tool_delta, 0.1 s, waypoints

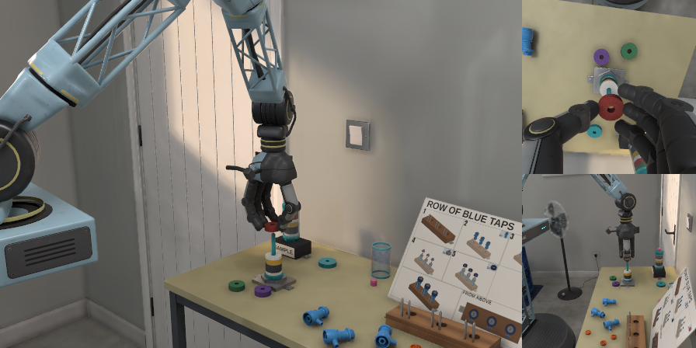R 20 493 1447, -1 100 1, -75 -2 66, 33, tips 0 -26 175, 30 21 177, 0 30 179, -30 21 177. Camera 1387, -1 25 97, 100 2 0

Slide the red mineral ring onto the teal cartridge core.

R500499530500500499485t500507498i500500500m500489497r500500500
